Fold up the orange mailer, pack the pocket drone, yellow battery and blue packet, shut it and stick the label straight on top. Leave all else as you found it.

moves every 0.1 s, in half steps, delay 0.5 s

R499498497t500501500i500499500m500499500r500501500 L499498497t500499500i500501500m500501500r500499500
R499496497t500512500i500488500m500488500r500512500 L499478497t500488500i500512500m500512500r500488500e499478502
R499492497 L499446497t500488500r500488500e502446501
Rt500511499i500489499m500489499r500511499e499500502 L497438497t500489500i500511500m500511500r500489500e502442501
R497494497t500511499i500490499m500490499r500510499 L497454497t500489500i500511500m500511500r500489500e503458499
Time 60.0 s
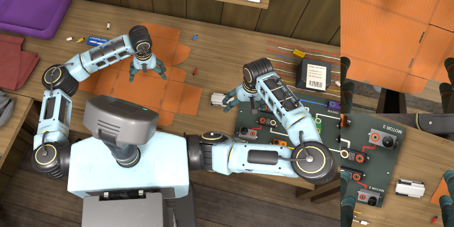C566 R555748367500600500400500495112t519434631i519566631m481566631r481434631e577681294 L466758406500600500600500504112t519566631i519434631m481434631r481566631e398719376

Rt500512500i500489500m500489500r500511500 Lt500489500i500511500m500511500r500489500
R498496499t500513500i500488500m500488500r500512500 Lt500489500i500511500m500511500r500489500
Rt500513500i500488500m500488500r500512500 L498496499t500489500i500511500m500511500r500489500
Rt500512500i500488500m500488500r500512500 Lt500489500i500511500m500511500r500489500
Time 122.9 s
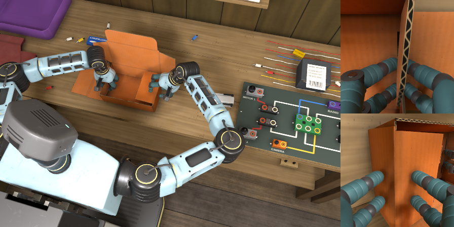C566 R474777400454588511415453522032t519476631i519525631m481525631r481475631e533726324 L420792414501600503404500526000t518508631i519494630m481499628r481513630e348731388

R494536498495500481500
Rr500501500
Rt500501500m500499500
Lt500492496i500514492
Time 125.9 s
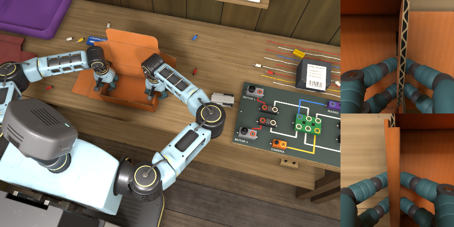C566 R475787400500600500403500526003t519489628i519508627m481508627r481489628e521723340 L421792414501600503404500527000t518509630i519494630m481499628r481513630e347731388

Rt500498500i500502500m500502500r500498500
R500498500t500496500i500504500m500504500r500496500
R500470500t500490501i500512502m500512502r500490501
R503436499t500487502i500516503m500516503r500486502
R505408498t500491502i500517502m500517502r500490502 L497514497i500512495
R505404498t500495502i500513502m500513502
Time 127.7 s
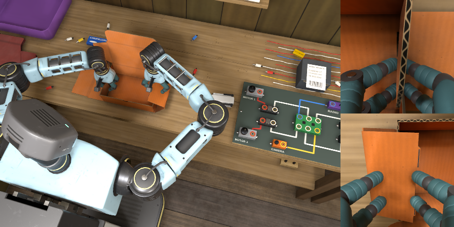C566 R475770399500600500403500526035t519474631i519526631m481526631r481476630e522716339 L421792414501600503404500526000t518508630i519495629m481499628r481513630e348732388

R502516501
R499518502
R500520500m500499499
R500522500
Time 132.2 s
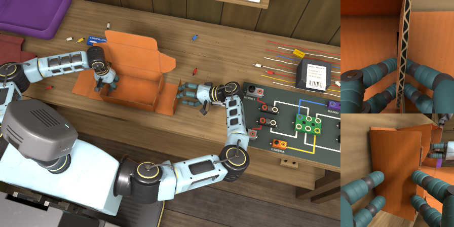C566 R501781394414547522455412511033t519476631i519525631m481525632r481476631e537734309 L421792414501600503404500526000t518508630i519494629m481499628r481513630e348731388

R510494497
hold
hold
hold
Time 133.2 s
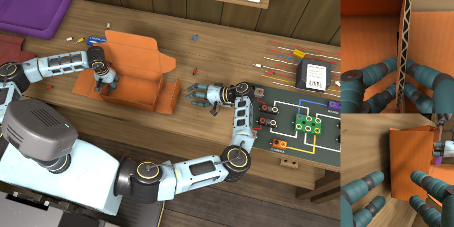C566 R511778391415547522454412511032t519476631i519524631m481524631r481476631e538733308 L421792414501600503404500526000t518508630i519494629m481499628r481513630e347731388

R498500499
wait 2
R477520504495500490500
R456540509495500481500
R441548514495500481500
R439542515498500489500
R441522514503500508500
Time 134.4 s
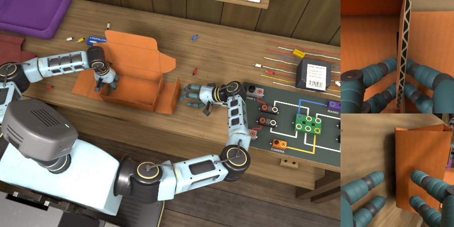C566 R504784393419555521447416514032t519476631i519524631m481524631r481476631e537733309 L421792414501600503404500526000t518508630i519494629m481499628r481513630e347731388

R446472511
R446464513501500503500
R446460513500500496500
R443456514496500488500
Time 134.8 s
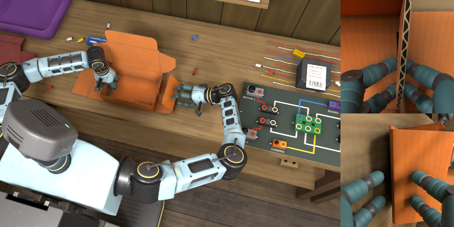C566 R495785395412543522459409510032t519476631i519524631m481524631r481476631e536736311 L421792414501600503404500526000t518508630i519494629m481499628r481513630e348731388

R444458513496500483500
R458468509497500486500
R474482505499500491500
R489492502
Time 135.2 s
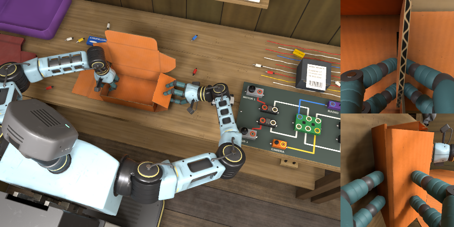C566 R486780397409534523467406508032t519476631i519524631m481524631r481476631e535738312 L421792414501600503404500526000t518508630i519494629m481499628r481513630e347732388

hold
hold
Rt500500501
R496500500496500488500r500502500
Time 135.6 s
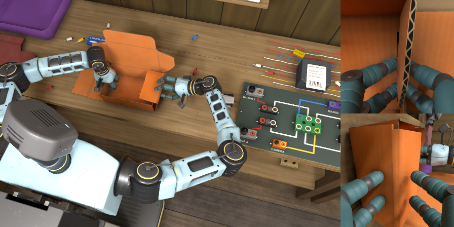C566 R478774399412542522459409510032t519476631i519524631m481524631r481475631e536735313 L421792414501600503404500526000t518508630i519495629m481499628r481513630e348732388

R489504502491500467500
R483506504487500446500t500501500
R481508505485500434500
R481508505484500430500t500502499
R481508505483500427500r500502500
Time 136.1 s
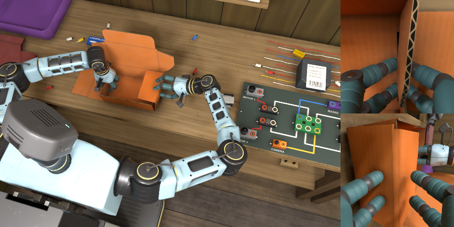C566 R478774399412543522458410510033t519475631i519524631m481524631r481475631e536734313 L421792414501600503404500526000t518508630i519495629m481499628r481513630e347732388

R481508504483500427500
R483510506483502427500
R483514504483502427500
R485518505483502427500m500500501
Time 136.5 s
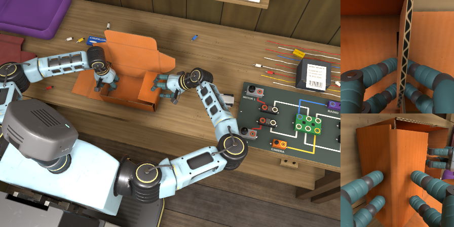C566 R476776400429568517434426516033t519475632i519524631m481524631r481476631e536729316 L421792414501600503404500526000t518508630i519495629m481499628r481513630e347732388

R485528505485500434500
R488544504488500448500i500499500
R490546503492500465500t500499500
R494534500
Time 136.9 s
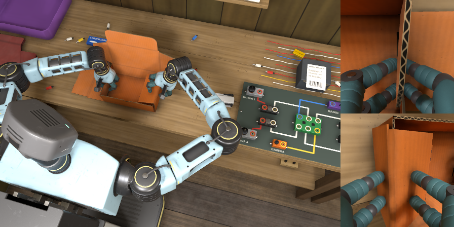C566 R474778400461592509411460522031t519477631i519524631m481524631r481477631e532721326 L421792414501600503404500526000t518508630i519494629m481499628r481513630e348732388

Rr500500499
R498506499
hold
Rm500499499r500501500
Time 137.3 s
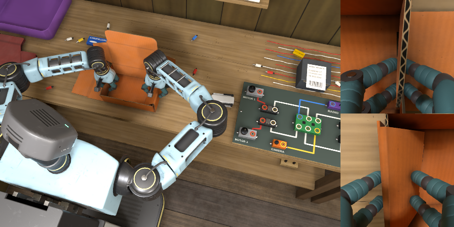C566 R473784401497600501403497524032t519476631i519524631m481525632r481476631e521717341 L421792414501600503404500526000t518508630i519494629m481499628r481513630e348732388

hold
hold
R500502500
Rm500499500
hold
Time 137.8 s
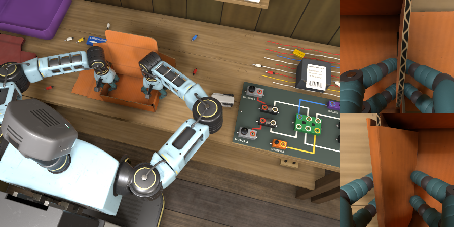C566 R472786401500600500403500525032t519476631i519524631m481524631r481476631e519717342 L421792414501600503404500526000t518508630i519494629m481499628r481513630e348732388

hold
R503500499t500505500m500500501
R505500498r500499500
R505500498t500499500m500499500r500501500
R505500498t500507497i500484495m500483494r500515495
R505500498t500518493i500470488m500470487r500529488
R507498498t500524489i500463480m500463480r500536481
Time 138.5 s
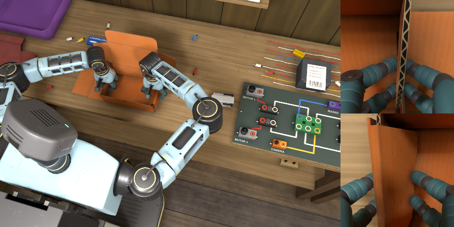C566 R472787401500600500403500525032t519476631i519524631m481524631r481476631e519717342 L421792414501600503404500526000t518508630i519494629m481499628r481513630e348732388

R504498500i500475486m500475486r500530483
R503496499t500519491i500478488m500479488r500530482
Rt500518492r500530483
Rm500478488r500529483
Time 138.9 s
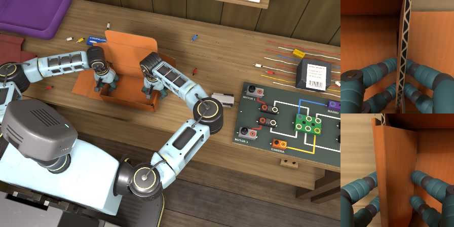C566 R473787401500600500403500524027t519479630i519522631m481522631r481479630e520717342 L421792414501600503404500526000t518508630i519494629m481499628r481513630e348732388

Rm500477487
Ri500476485m500476486
hold
hold
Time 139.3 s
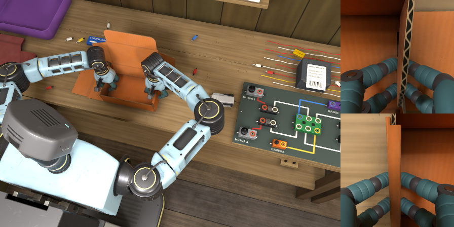C566 R474787400500600500403500525003t519489627i519508626m481508626r481489627e520717341 L421792414501600503404500526000t518508630i519495629m481499628r481513630e348732388

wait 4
Lt501494498i500508497m500505498r500493498
Lt501495499i500506498m500502499r500495499
Ri500476486m500477487r500529481 L499510497497500503500t501497499i500504499m500501500r500497499
L499504497490500503500i500503499m500499500r500498499
L501498498486500503500t500498500i500502500r500499500
L501494498486500503500t500499500m500499500
Lr500501500
L499494497i500503499
R499498497 Lm500499501
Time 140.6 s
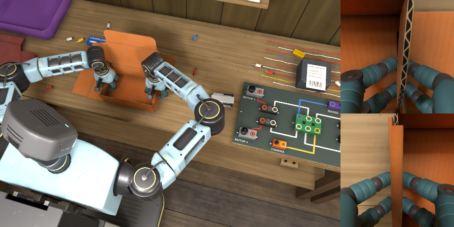C566 R475786400500600500403500525003t519489628i519509627m481509627r481490628e521717341 L421792414501600502404500526000t518508630i519494629m481498629r481514630e348731388

hold
Lr500501501
hold
Lm500499500
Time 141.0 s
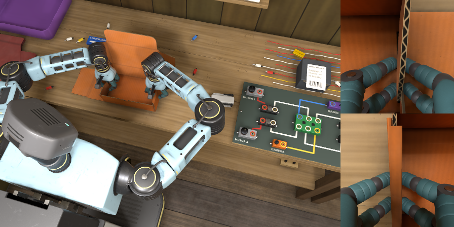C566 R475786401500600500403500525003t519489628i519508627m481509627r481490628e521717341 L421792414499600495404500526000t518509631i519493631m481496629r481514630e350731389

Lt500496498i500506497m500503498r500497499
Lt500489495i500517491m500514493r500485494
Lt500481489i500529481m500525483r500473485
Lt500476485i500534474m500529478r500468480
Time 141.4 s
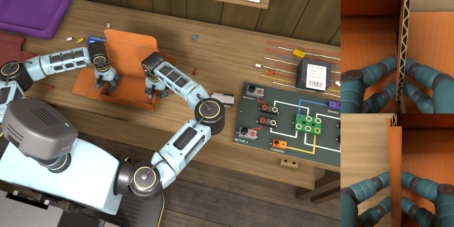C566 R475786400500600500403500525003t519489628i519508627m481509627r481490628e521717341 L421791414499600494404500526000t518509631i519493631m481496630r481515630e350731389

Rt500517491i500477487m500477487r500530480 L501500498m500527479
R499504497 L501504498
R499508497 L500508496504502500500
R499512497 L500510496507502498500
R498512499 L500512496508500497500
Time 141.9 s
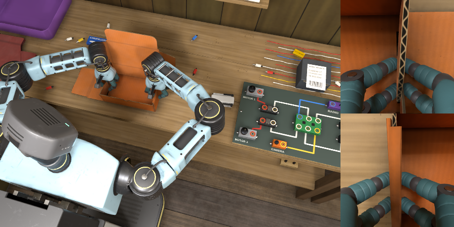C566 R475786400500600500403500525003t519489628i519508627m481508627r481489628e521717341 L421791414499600495404500526000t518508630i519495630m481499628r481512629e350731389

L500510496505500498500
hold
hold
L499510497
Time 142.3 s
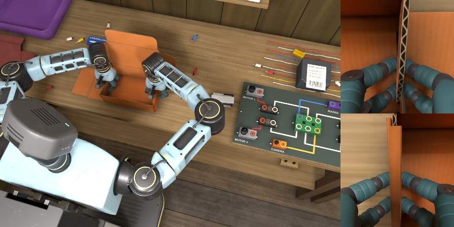C566 R475787400500600500403500525003t519489628i519508627m481508627r481489628e521717341 L421792414499600496404500527000t518507630i519495630m481499628r481512629e350731389

hold
hold
Rt500509496i500488495m500488495r500517492
Rt500499500i500499500m500500501r500499500
Rt500498500i500502500m500502500r500498500
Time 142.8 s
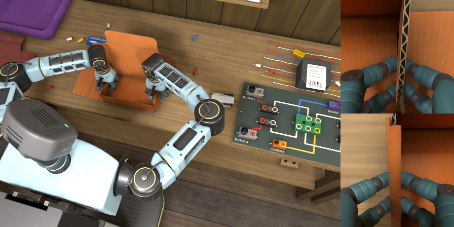C566 R475787400500600501403500525003t519489628i519508627m481508627r481489628e521718341 L421792414500600499404500527000t518507629i519495630m481499628r481512629e349732389

Rt500497500i500504500m500504500r500497500
Rt500490501i500512501m500512501r500490501
Rt500486502i500516502m500516502r500487501 Li500533473m500526480r500469481
Ri500517503m500517503r500489502
R501500498t500495501i500515502m500514502
Rt500499501i500511502m500511501
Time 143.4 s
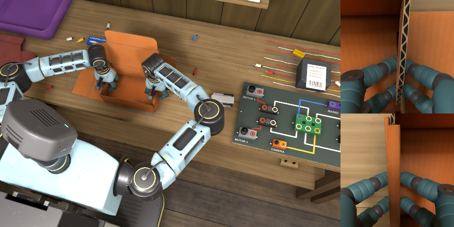C566 R475788400500600500403500525007t519487628i519510628m481510628r481487629e521718341 L421792414500600499404500527000t518507629i519495630m481499628r481512629e349732389

Rm500506501
Ri500497501
R501494498i500493500m500499501
R501492498i500492499m500495500
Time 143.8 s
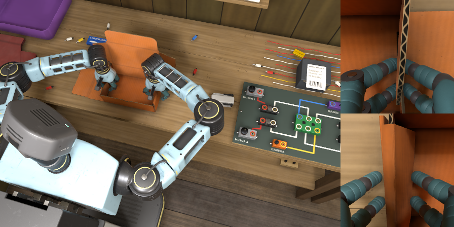C566 R475788400500600500403500524040t519473630i519529630m481529631r481474630e520718341 L421792414500600499404500527000t518507629i519495629m481499628r481512629e349732389

R500488500i500492499m500493499
R500488500i500493499
R500488500i500493499m500496500
R501490498
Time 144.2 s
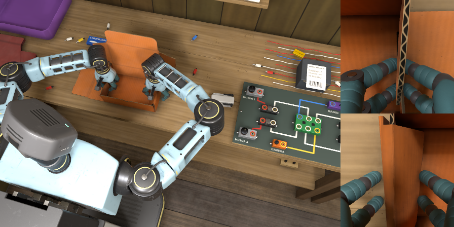C566 R475788400500600500403500524043t519473631i519533632m481535632r481473631e521718341 L421792414500600499404500527000t518507629i519495629m481499628r481512629e349732389

hold
Rm500499500
hold
Li500534472m500526481r500470482
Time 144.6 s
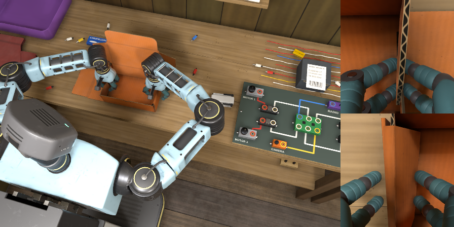C566 R475787400500600500403500525039t519473631i519528631m481529631r481473631e521718341 L421792414500600499404500527000t518507629i519495629m481499628r481512629e349732389

hold
Rt500505500i500498500m500494500r500505500
R500502500i500499500
R503504499t500505500i500501500m500499500
R503504499t500505500i500501500r500504500
R503504499t500505500r500504500
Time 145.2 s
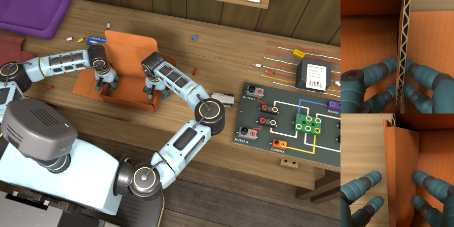C566 R475786400500600500403500525037t519473631i519526631m481528631r481473631e521717341 L421792414500600499404500527000t518507629i519495629m481499628r481512629e349732389

R503502499t500505500r500504500
R503500499t500505500r500504500
R503496499t500505500r500504500
R503494499t500505500r500504500
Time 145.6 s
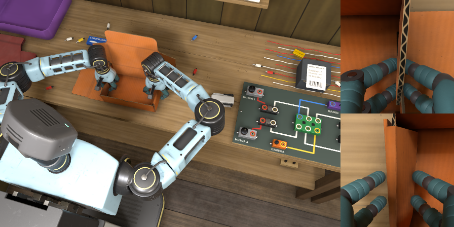C566 R475786400500600500403500524032t519479631i519526631m481526632r481478631e521717341 L421792414500600499404500527000t518507629i519495629m481499628r481512629e349732389

R503494499t500505500r500504500
R503494499t500505500r500504500
Rt500505500r500504500
Rt500499500r500504500 Li500535471m500525482
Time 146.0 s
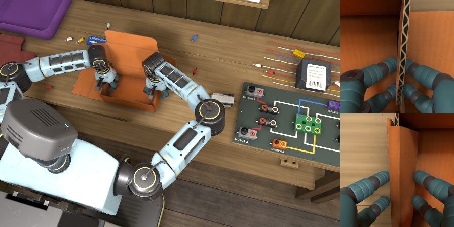C566 R475786400500600500403500524026t519485631i519527631m481527632r481483631e521717340 L421792414500600499404500527000t518507629i519495629m481499628r481512629e349732389

R501498498r500504501
Rr500504500
Rr500505500
Rt500510495i500485496m500484495r500513493
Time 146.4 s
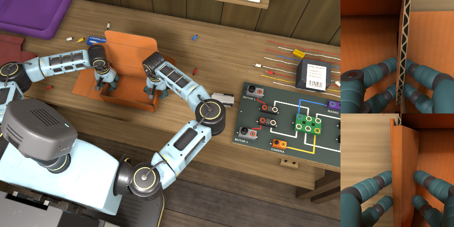C566 R476785400500600500403500524022t519490631i519528631m481528632r481487631e521717340 L421792414500600499404500527000t518507629i519495629m481499628r481512629e349732389

Rt500519490i500470489m500469488r500526484
Rt500524486i500462481m500461480r500534474
Rt500519489i500473486m500472485r500530477
R494502500t500517490i500475487m500474486r500529478e496494505
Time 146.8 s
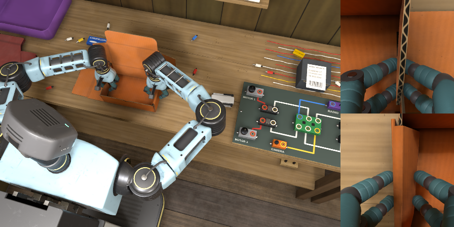C566 R476785400500600500403500524023t519489631i519528631m481528632r481491632e522717340 L421792414500600499404500527000t518507629i519495629m481499628r481512629e349732389

R494506500
R494510500
R494512500
R491514501
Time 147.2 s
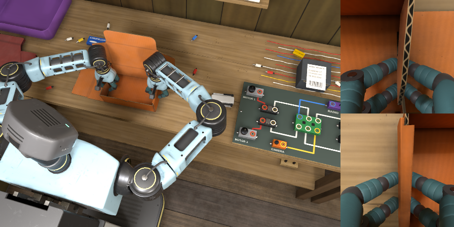C566 R477785400500600500403500525003t519497627i519516628m481516628r481497628e522717340 L421792414500600499404500527000t518507629i519495629m481499628r481512629e349732389

R491516501
R491518501
Ri500473486m500472485r500528479
hold
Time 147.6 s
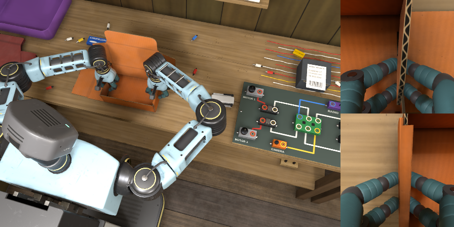C566 R477786400500600500403500525003t519497628i519516628m481516628r481497628e522716340 L421792414499600499404500527000t518507629i519495629m481499628r481512629e349732389

hold
R491522501
R491524501
R491528501 Li500535470m500524483
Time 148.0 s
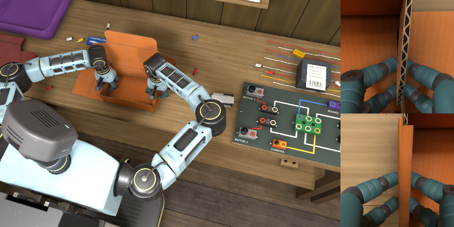C566 R477786400500600501403500525002t519497628i519515628m481515628r481497628e521716340 L421792414499600499404500527000t518507629i519495629m481499628r481512629e349732389

R491530501
hold
R491530501
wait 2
R491520501t500509495i500486494m500485494r500516491
R491512501t500501500i500501500m500501500r500501500
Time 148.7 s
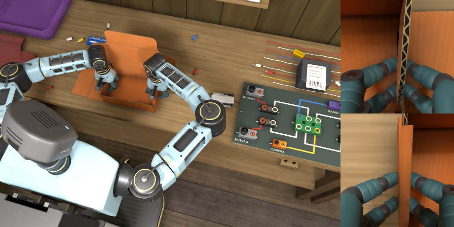C566 R476787400500600501403500525002t519497627i519515628m481515628r481497628e521717340 L421792414499600499404500527000t518507629i519495629m481499628r481512629e349732389

R491508501t500498500i500502500m500502500r500498500
R491504501t500497500i500504500m500504500r500497500
R491492501t500486501i500512502m500512502r500485501
R492488499t500480502i500518502m500518502r500480501
R496486499t500480502i500519503m500519502r500480501
R498486499t500491501i500516501m500515501r500490500 Li500535469r500471483
Rt500499501i500511501m500510501r500497501
